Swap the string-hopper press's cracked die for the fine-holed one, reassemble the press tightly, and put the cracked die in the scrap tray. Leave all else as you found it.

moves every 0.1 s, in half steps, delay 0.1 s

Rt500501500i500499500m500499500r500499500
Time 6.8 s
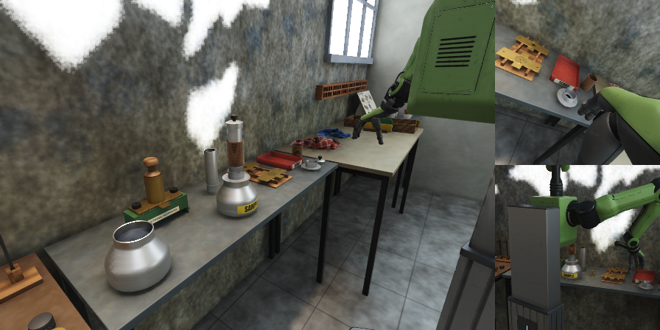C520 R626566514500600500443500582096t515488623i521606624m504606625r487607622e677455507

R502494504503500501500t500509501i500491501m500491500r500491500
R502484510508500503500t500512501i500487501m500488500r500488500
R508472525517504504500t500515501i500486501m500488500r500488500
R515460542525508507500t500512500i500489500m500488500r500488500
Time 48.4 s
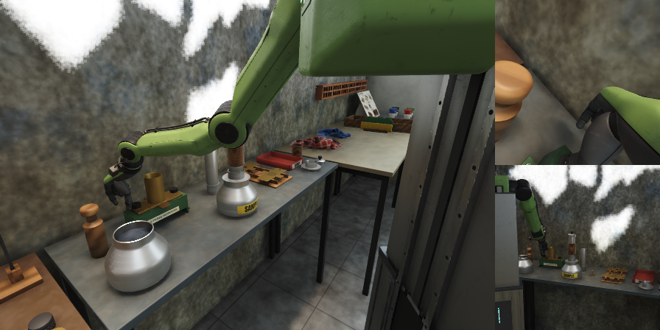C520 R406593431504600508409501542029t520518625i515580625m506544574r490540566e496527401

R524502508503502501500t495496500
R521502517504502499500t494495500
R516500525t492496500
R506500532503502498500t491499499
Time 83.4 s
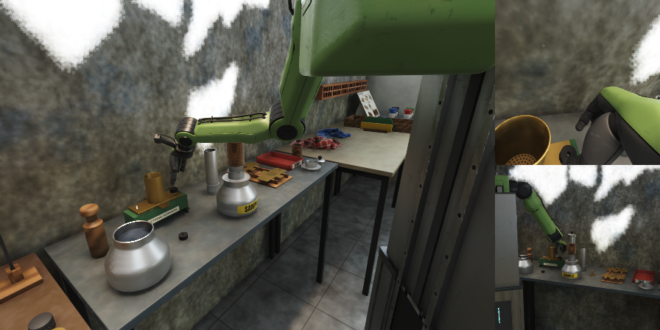C520 R437583459474596496473497596027t515518624i515576625m506544574r490540566e530528422

R497530499498496494500
R497534499
R502532499497498502500
R502522499498500504500
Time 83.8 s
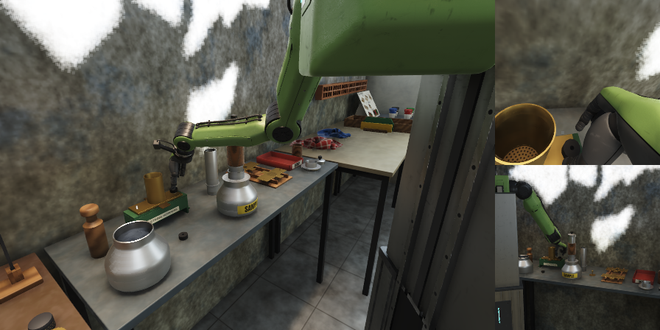C520 R437590459478597493471500596027t515518624i515576625m506544574r490540566e527530420

R503512501499500506500
R502508499t500504500i500495500
R503504501499500503500t500512500i500488500
R500502500i500488500
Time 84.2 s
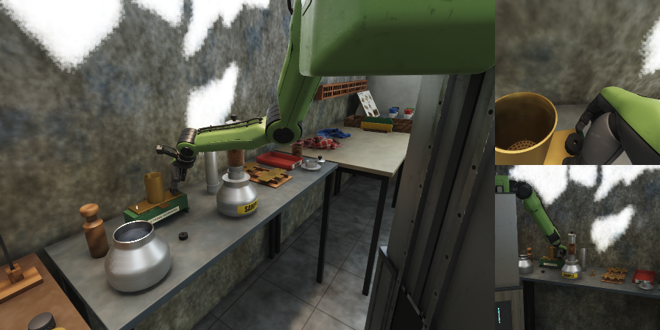C520 R437593459475597492471500596025t515519624i515575625m506544574r490540566e527530420

Rt500511500i500494500
Rt500499500
Rt502518494i503480493m500500498r500500499
Rt505536484i507463482m500500497r500500497
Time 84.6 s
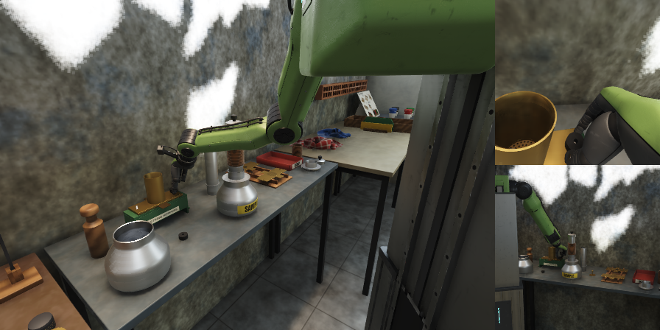C520 R437593459474596492471500596013t514527625i515566626m506544574r490540566e527530420

Rt507544476i510456473m500500497
R500498500501500497500t507544475i510457473m500500497r500500497
R497498499503494491500t507545475i510456473m500500497r500500497
R494498499507486481500t506543476m500500497
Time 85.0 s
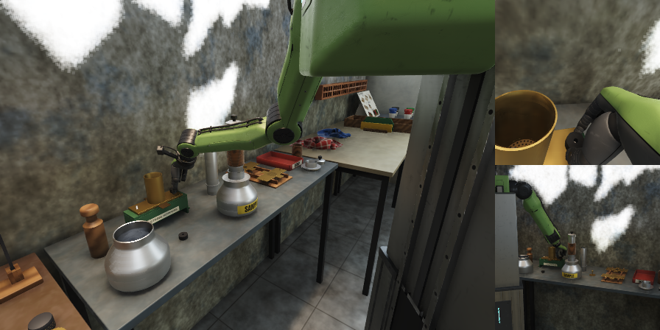C520 R437593459476597492470500596009t515530624i515564625m506544570r490540562e527530420

R493498500510476475500t506542478i510456475m500500497r500500497
R493498500513470472500t505539480i509458477m500500497r500501497
R492498498514466474500t504537482i508460480m500500497
R492498498513464477500t503535483i508462481m500500497r500501498
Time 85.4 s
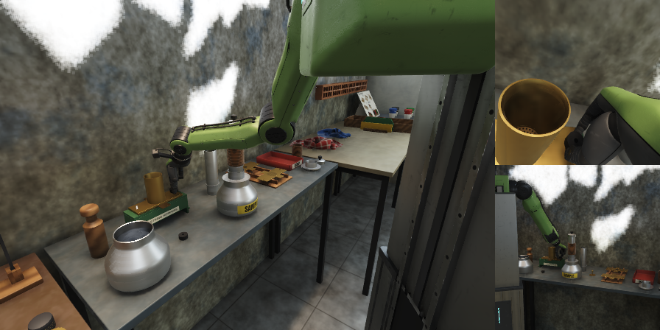C520 R437593459497600498451500587009t517530624i515564625m507544566r490541558e522530418

R493498497513464480500t502534485i507464483m500500497r500501498
R493498497514462481500t501532486i507465484m500501498
R495500496515462483500t501531487i507466485r500501499
R497500495514462486500t501530488i506469486r500501499
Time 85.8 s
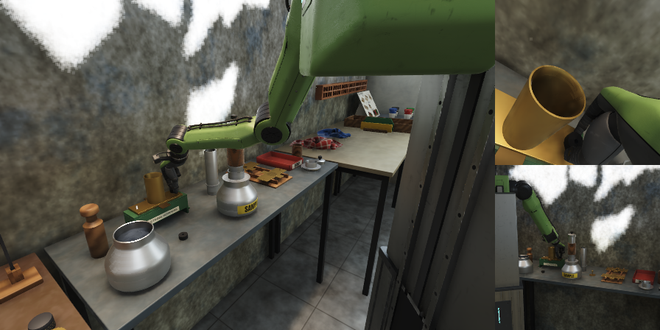C520 R437593459508599508432500574010t517529624i515564625m507544563r490542556e520529418

R497500495514466488500t500528489i505471488
R497500495511472491500t500521493i504478492
R498500497506484494500t500507498i501492498
Rt501500500i499501500r500500501
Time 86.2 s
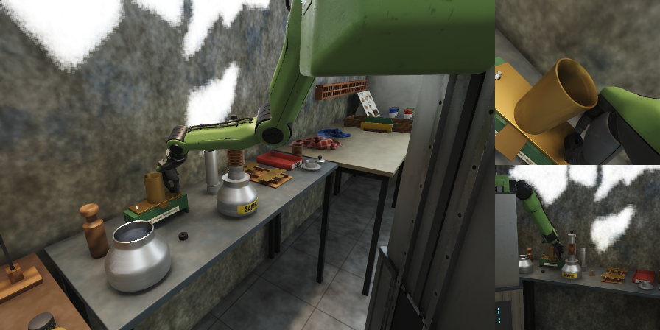C520 R437593458513597519418500557011t516529624i516564625m507545563r490543555e521530417

Rt501498500i499502500
R499500498500500500500t501498500i500503500
Rt501497500i500504500
Rt500493500i500507500m500498503r500498504
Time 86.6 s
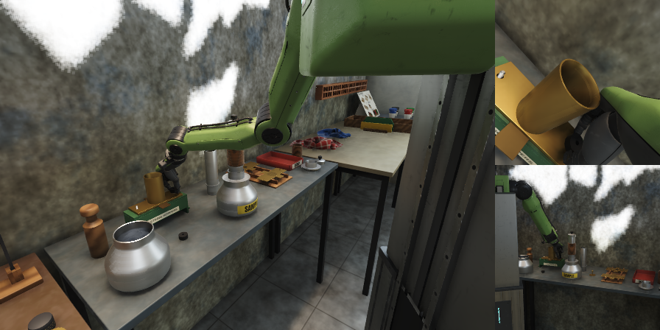C520 R436593458514597520417500556015t516525624i515567626m507545563r490543556e520530417

Rt499495500i500505500m500498507r500497506
Rt499497500m500499509r500498507
Rt499500500r500499505
R502500499500502500500t499501500m500501504r500500503
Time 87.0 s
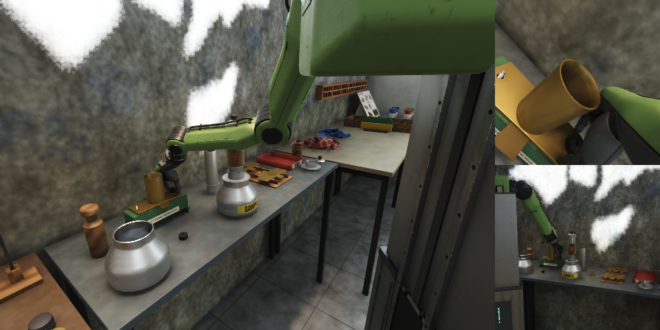C520 R436593458514597520417500556022t516520624i515572626m507543571r490540563e520530417

R501500502495512503500r500500502
R501498502491522508500
R502498503486532512500m499500501
R503500505486536514500
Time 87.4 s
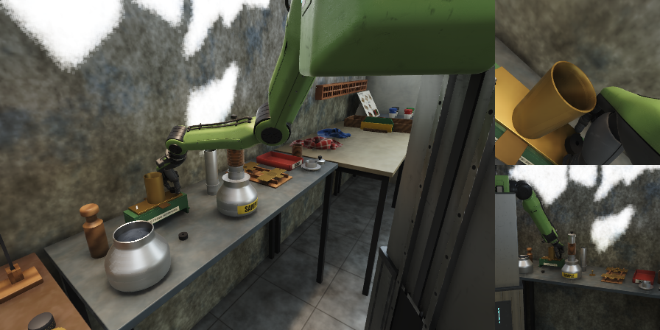C520 R436593458511598514424500565022t515521624i515572626m507544573r490540566e520530417

R503498505487538516500m500500501
R504498502485538517500
R504500502486536519500
R505500504487536520500
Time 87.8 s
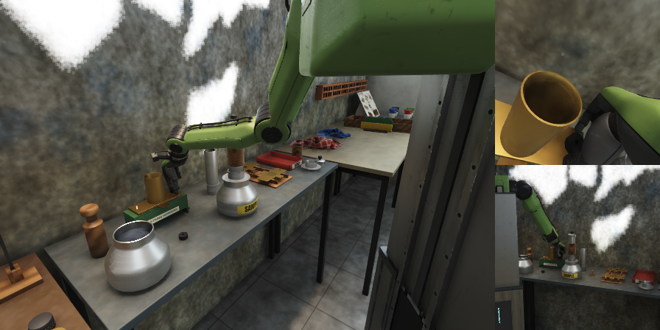C520 R437593458500600500447500585022t515521624i515572626m506543574r490540566e521529418

R507500503488534525500
R506500501489530527500
R506500501490524525500
R504500499491518523500t500504500i500495500
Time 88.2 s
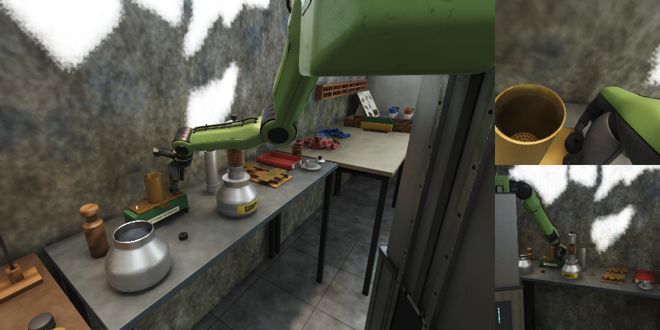C520 R437593459483598494465500594022t515521624i515572626m506543574r490540566e524530419

R502500499495510515500t500512500i500488500
R500500500t501513497i501487497m500500499r500500499
Rt500502500i500497500m499500500r500500501
Rt501513496i502485495m500500499r500500499
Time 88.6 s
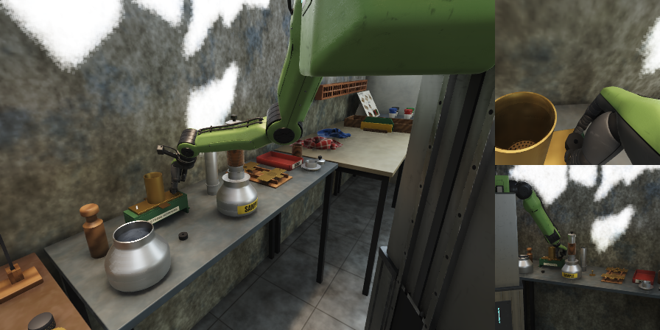C520 R437593459474596492471500596012t515527624i515565626m506543574r490540566e527530420

Rt503532487i505467486m500500497r500501498
Rt506547474i510454471r500500497
Rt507548472i510453469m500500497r500500497
R499498498501500497500t507547473i509455470m500500497r500500497
R497498499503494491500t507544476i509456473m500500497r500500497
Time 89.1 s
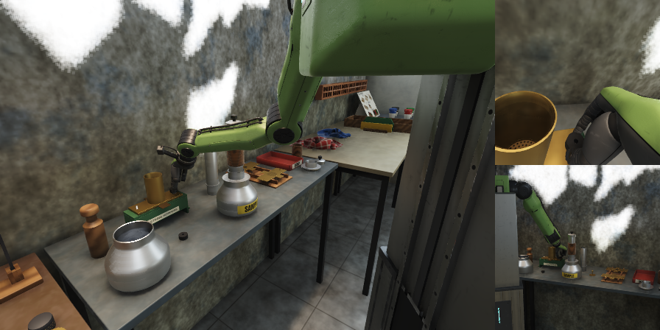C520 R437593459474596492471500596009t515530624i516564625m506544571r490540563e527530420

R496498501507486481500t506540479i509457476m500500497r500500497
R496498501510476475500t506538481i508459478m500500497r500501497
R493498500513470472500t505537482i508461480m500500497r500501497
R494498499513466472500t504535484i508463482m500500497
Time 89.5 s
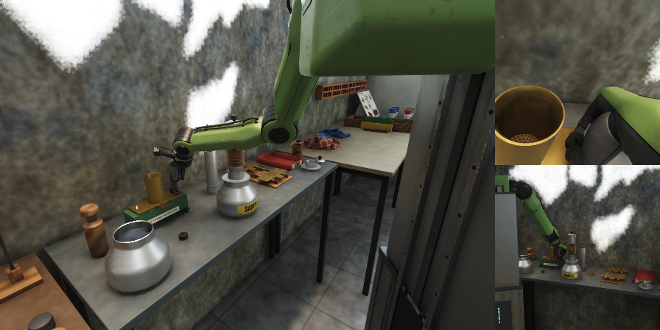C520 R437593458486599495462500593009t516530624i515564625m507544567r490541559e524530419

R493498497513464477500t502534485i507464483m500500497r500501498
R493498497513462480500t502533486i507465484m500501498
R495500496514462481500t501532486i506466484r500501499
R497500495515462483500t501531487i506469486m500501499
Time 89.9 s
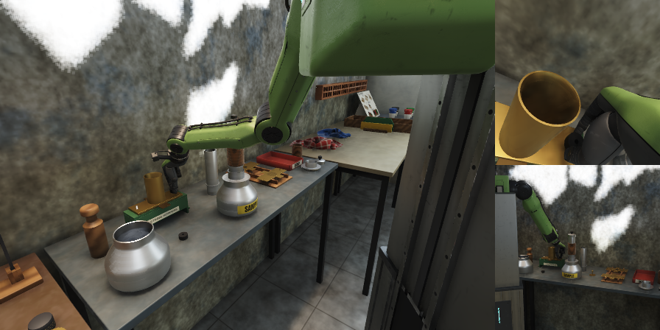C520 R437593459504600503440500580009t517529624i515564625m507544563r490542556e520529418

R497500495514462486500t501529488i505471487r500501500
R498500497514468488500t502528489
R498500497511474491500i505472488
R499500498507484496500i504471488
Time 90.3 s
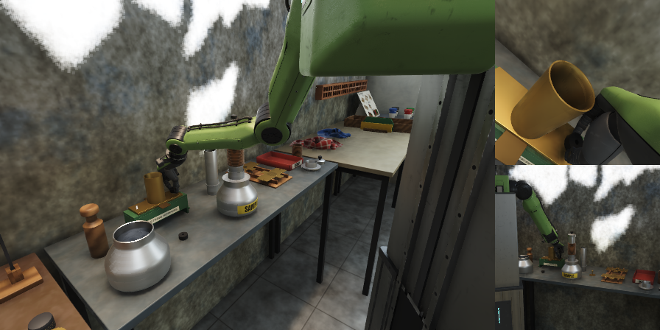C520 R437593458512598516422500562010t516529624i517564625m507545563r490543556e520530418

R499500498503494498500
hold
Rt502529489i506470487
hold
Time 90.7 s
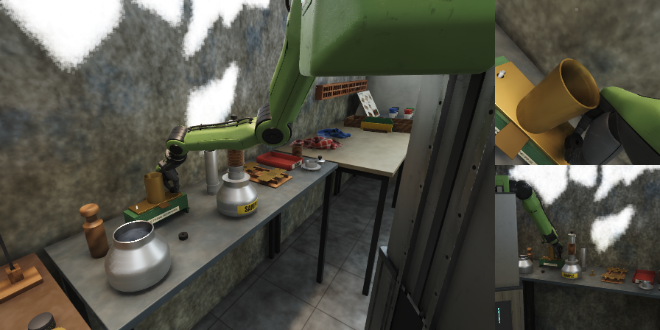C520 R437593458513597520417500556010t516529624i515563625m507545562r490543556e521530417

Rt501528489i505471487
hold
R499498498t501527490i505472488
Rt503529489i503471487
Rt504530488
